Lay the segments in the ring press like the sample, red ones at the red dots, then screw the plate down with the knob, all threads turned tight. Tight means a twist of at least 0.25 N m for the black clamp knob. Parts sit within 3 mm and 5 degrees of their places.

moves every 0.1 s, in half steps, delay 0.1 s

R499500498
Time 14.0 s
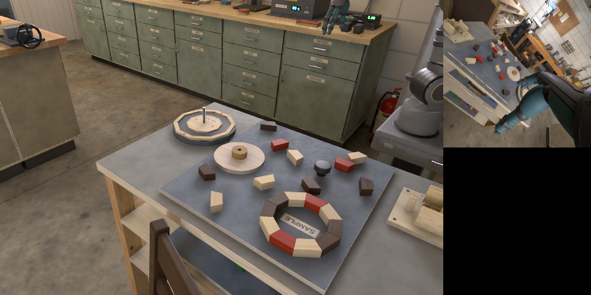C533 R593555508500600500434500425081t513490603i518589604m503590605e676532501

B501497500
B505490501
B511479502
B517469503
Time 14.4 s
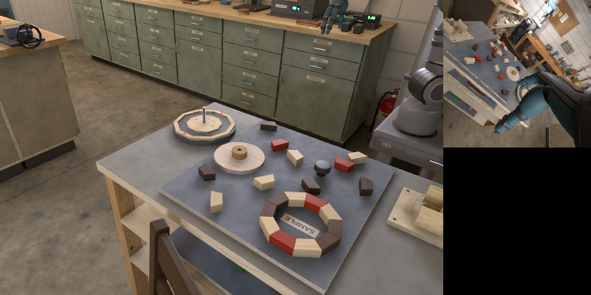C533 R590555508500600500434500425081t513490603i518589604m503590605e675532502

B521460504
B525453504
B527447505
B529444505
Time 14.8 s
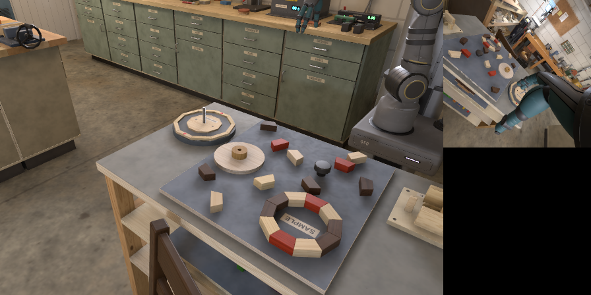C533 R570555512500600500435500424081t513490603i518589604m503590605e657532506

B530442505
B531442505
B530444505
B527448505
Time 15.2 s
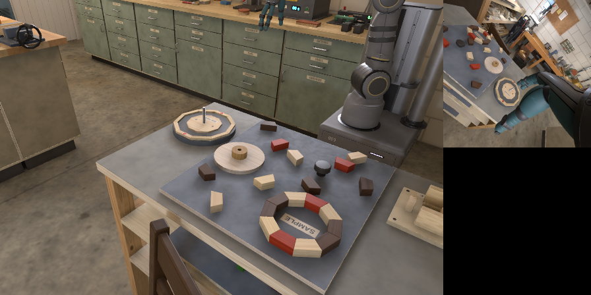C533 R542555517500600500436500423081t513490603i518589604m503590605e629532512

B524454505
B520461504
B516470503
B511480502
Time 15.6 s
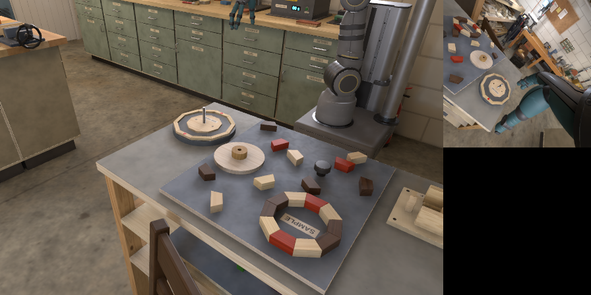C533 R521555520500600500437500422081t513490603i518589604m503590605e607532517

B505490501
hold
hold
hold
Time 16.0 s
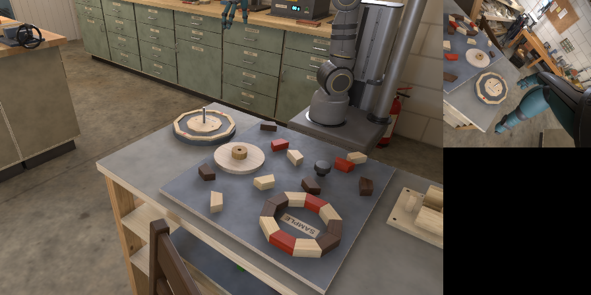C533 R517555521500600500437500422081t513490603i518589604m503590605e601532518

hold
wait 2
R499502498
R499512498e500512500
R499528498e500530500
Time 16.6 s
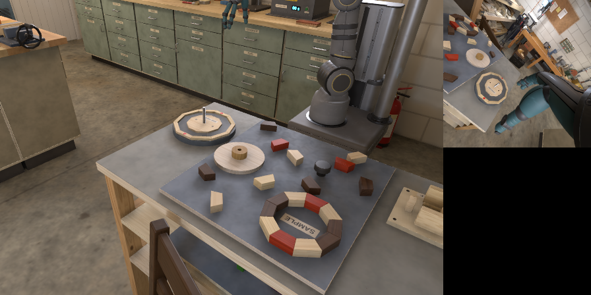C533 R517555521500600500437500422081t513490603i518589604m503590605e601532518

R499542498e500544500
R499544498e500546500
R499532498e500534500
hold
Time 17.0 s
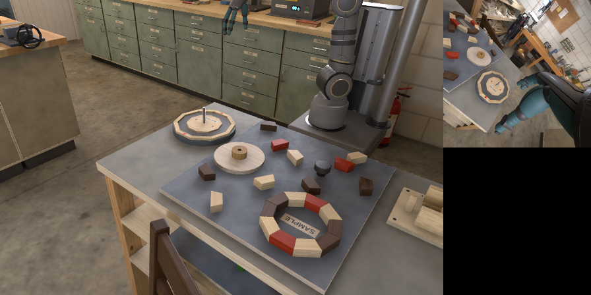C533 R517561521500600500437500422081t513490603i518589604m503590605e601537518

hold
hold
hold
R511502480500496500500t500503501i500497501m500497500
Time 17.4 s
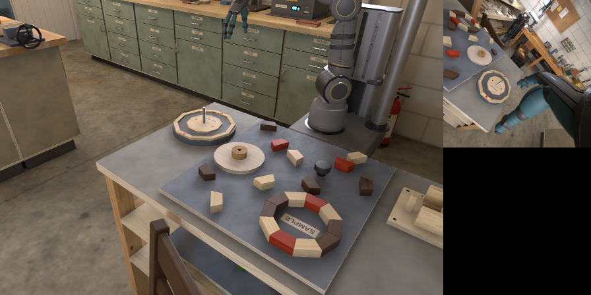C533 R517563521500600500437500422081t513490603i518589604m503590605e601540518

R527500457500492500500t500509501i500491501m500491500
R550500424500488500500t500512501i500489501m500488500
R566500399500484500500t500512500i500489500m500488500
R579504382500480500500t500511500i500490500m500488500
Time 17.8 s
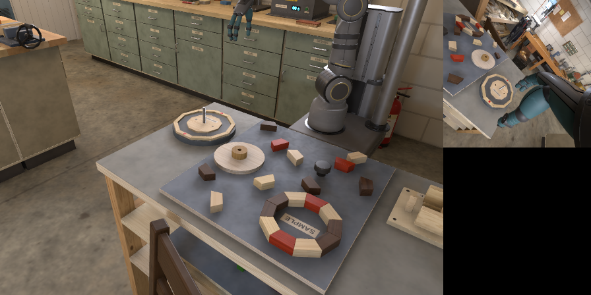C533 R522563514500600500441500420067t513500605i518578606m503579605e606540518

R583510377500478500500t500501500i500501500m500499500
R579534382500476500500t500513500i500492500m500495500
R572562393499478498500t500503500i500499500m500497500
R560594410499478498500t500503500i500498500m500495500
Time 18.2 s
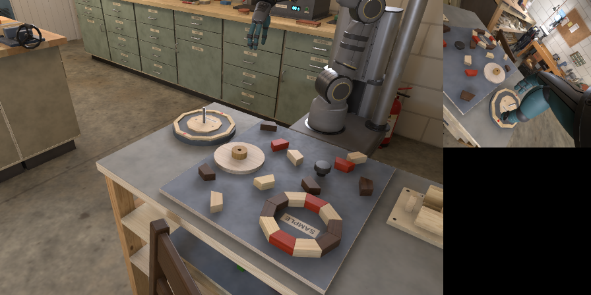C533 R535566495499600500451500413049t513510605i518571606m503572605e618541520

R548618428499478498500t500503500i500498500m500498500
R536634446500478500500t501521496i500486498m500493499e527510508
R526644460500478500500t500500499i500500499m500499500e511506505
R520648472500478500500t500494500i500502500
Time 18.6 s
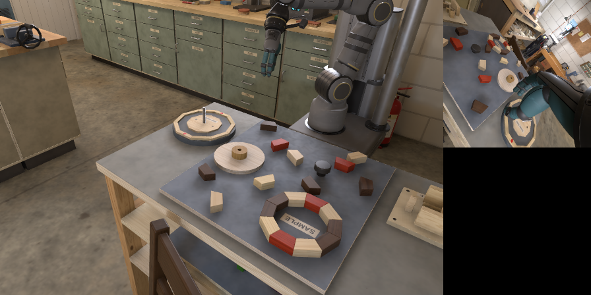C533 R542584483500600500461500408031t513521604i518563605m504566605e626544522

R514650481500478500500
R508642487500478500500
R504630492500480500500
R502606496500486500500
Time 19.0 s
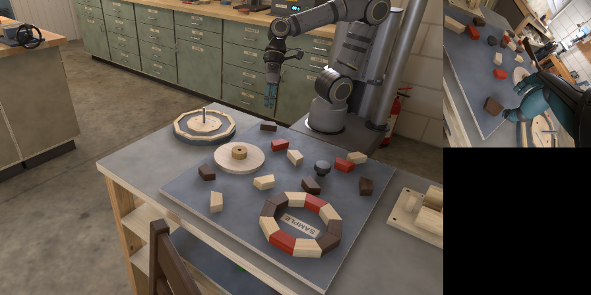C533 R544607480500600500473500404044t513512604i518568605m503568605e624543523

R502580499502490499500
R500548500
R500524500
hold
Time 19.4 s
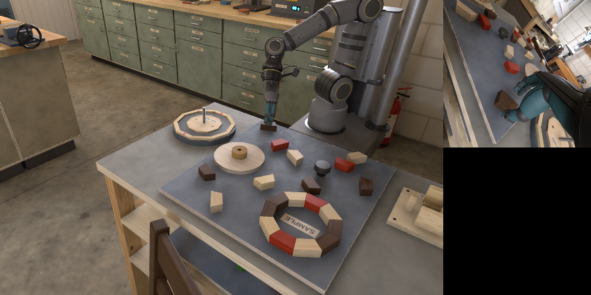C533 R545619480500600500478500402044t513511604i518568605m503568605e617542522

hold
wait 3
R496500498
hold
hold
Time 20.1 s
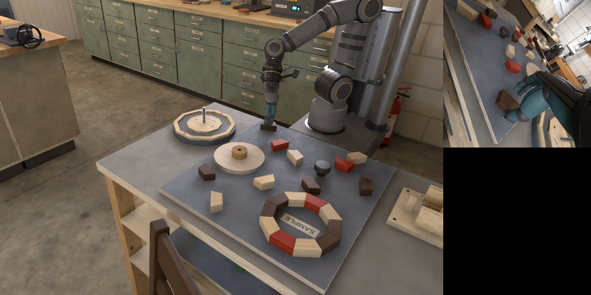C533 R545620480500600500479500402044t513511604i518568605m503568605e617541522

hold
hold
R499512498t500506500i500494500m500494500
R499524498498500501500t500512500i500489500m500489500
R499528498t500512500i500488500m500488500
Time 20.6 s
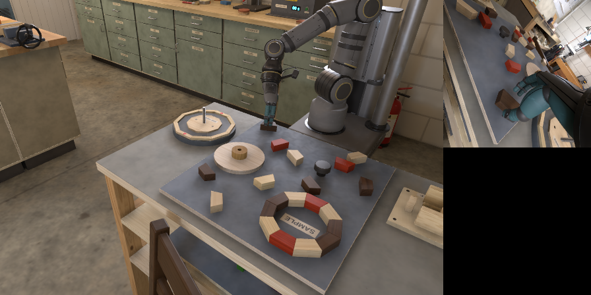C533 R545621480500600500479500402038t513514604i518565606m504565605e616541522

R499524498
R498516501t500504499i500497499m500499499
Rt501507498i500496499m500498499
Rt501511497i500493498m500496498
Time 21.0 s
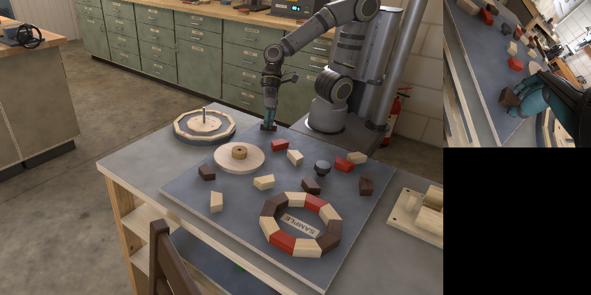C533 R545624480500600500479499402025t513520605i518558605m503558605e615541521

R497500499m500495499
R497478499500506500500t501511498i499491498m500494499
R493452500500516500500t501512497
R478420503500534500500t501514496i499491497m500494498
R457402505500552500500t501516496i500490497
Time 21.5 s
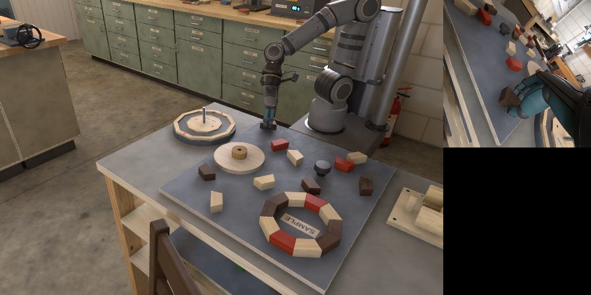C533 R544622480500600499476499403024t513521604i517557605m503557606e616541522

R429404510499566498500
R403416514499572498500t501518495i500489497
R382438515500574500500
R370456516500576500500t501520494i499488497m501493498
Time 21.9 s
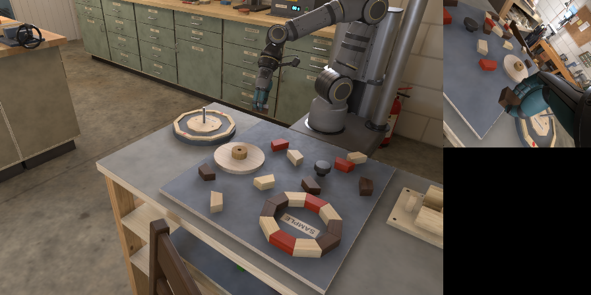C533 R535607481500600500447500415023t513521604i518556605m503557605e621542521

R364472518500576500500
R360484519500576500500
R360494519500574500500
R358502520499574503500
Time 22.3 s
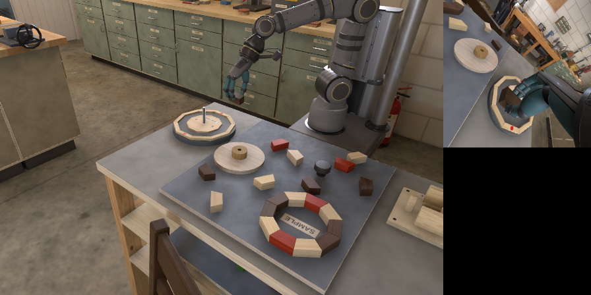C533 R515602484501600500417501444023t512521604i517556605m504557606e610540515

R360512519499576503500
R360520519499576503500
R364534518499576503500
R370550516501574502500
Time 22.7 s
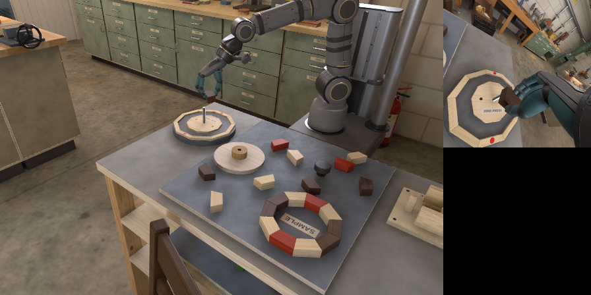C533 R493602487501600500402501481023t512521604i517556605m504557606e592541513

R393570513501570502500
R417582511502564503500
R448580506502552503500
R472566502502538503500
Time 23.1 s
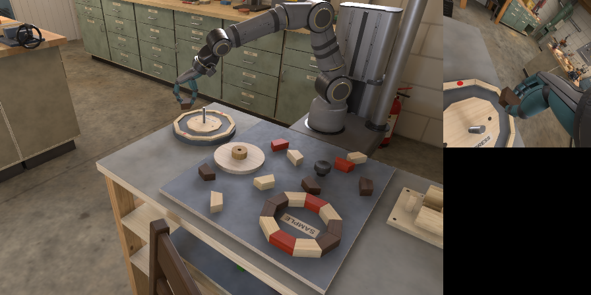C533 R475611490501600499402501520023t512521604i517556605m504557606e575547508

R488544501
hold
hold
hold
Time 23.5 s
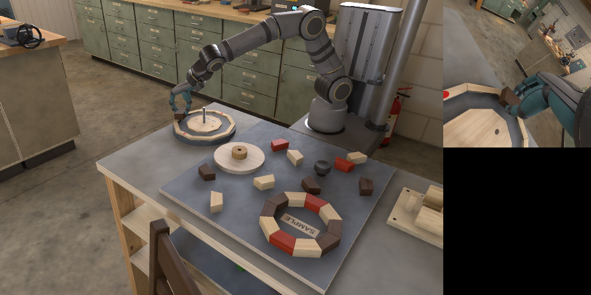C533 R471620490500600500407500536023t512521604i517556605m504557606e570551504

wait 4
R500500500
hold
Rt503520494m500492497
R500500500
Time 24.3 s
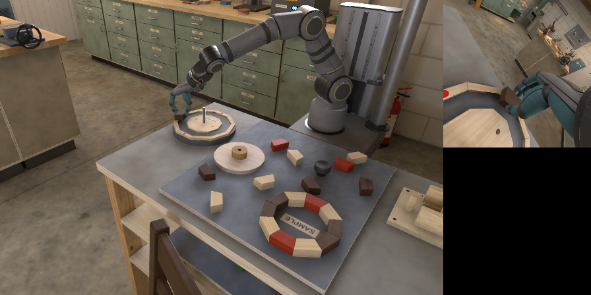C533 R471620490500600500407500536023t512521604i517556605m504557606e570551504

hold
hold
R503500498
R508500497503498501500
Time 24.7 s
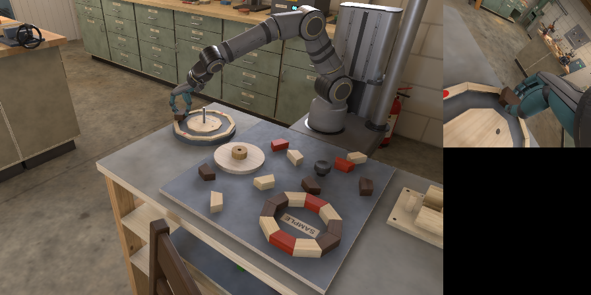C533 R472620490500600500407500536023t513521604i517557605m504557605e570551504

R511498495
R513498494503498501500
R514500493503498501500
R511504495
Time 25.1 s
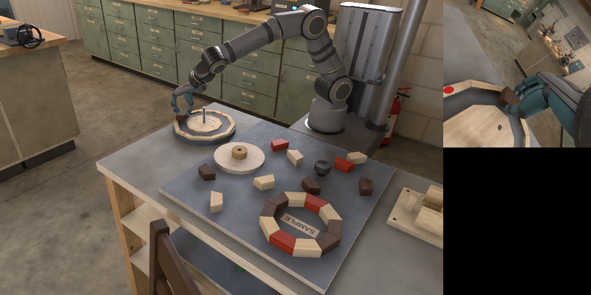C533 R473620490499600501406499535023t513521604i517557605m504557605e571550503

R508508497
R504512499
R500514500
R500512500
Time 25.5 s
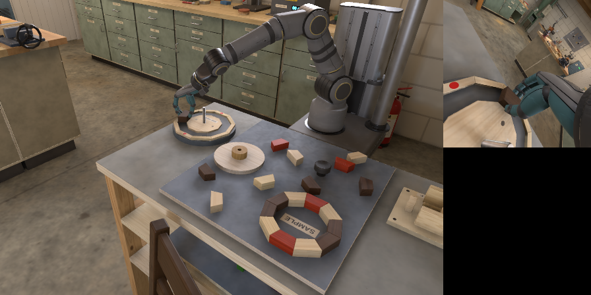C533 R474622489499600502406498534023t513521604i517557605m504557605e572549503

Rt501519494i500487496m500493497
hold
hold
R500502500t501515496i500490497m500494498
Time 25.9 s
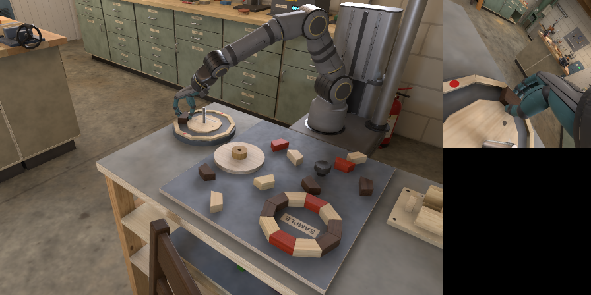C533 R474623489499600502406498534023t513522604i518557605m504557605e571550503

Rt500505499i500497499m500498499
Rt500499500i500501500m500501500
Rt500499500m500501500
R499500498t500498500i500501500m500502500
R499492498t500498500i500502500m500502500
R499470498t500495500i500505500m500505500
R503446498t500496500m500504500
R519418489500494500500m500502500
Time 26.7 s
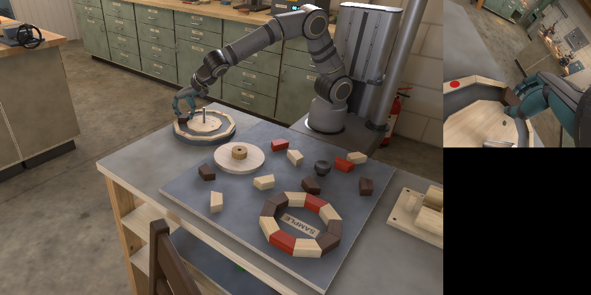C533 R474622489499600502406499534031t513518604i518561606m503561605e572550503

R543406478498484501500
R578422458497474499500
R609452440497466499500
R630478428497462499500i500499500
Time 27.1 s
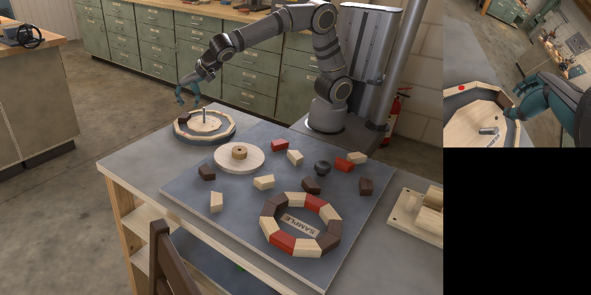C533 R480609486499600501404498528036t513515604i518564606m503563605e579545506

R639492424497458499500
R643498421494458499500
R644500420496456498500
R644500420496458498500
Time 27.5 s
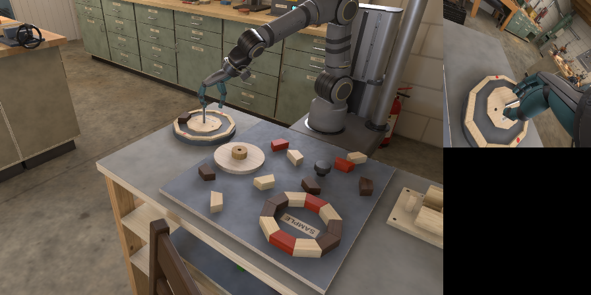C533 R501606474498600499400498507036t513515604i518563606m503563605e596540511

R644500420496458498500e587500535
R644500420495458496500e580506535
R643502421495458496500
R643502421495456496500
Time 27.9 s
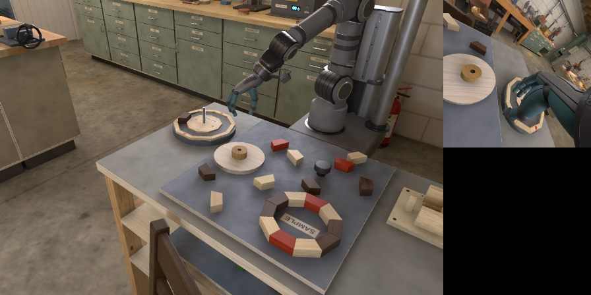C533 R524606462499600496401498484036t513515604i518563606m503563605e610540516

R644500420496456498500
R643500419498456497500
R643500419497458495500
R643502419497458495500
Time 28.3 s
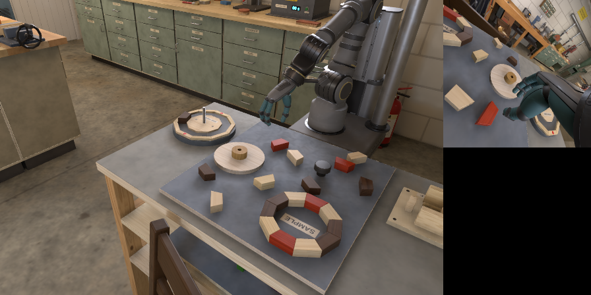C533 R546606449501600495408499461036t513515604i518563606m503563605e619542522

R643504421497458495500
R643510421497456495500
R638522422497458495500
R624542430497460495500
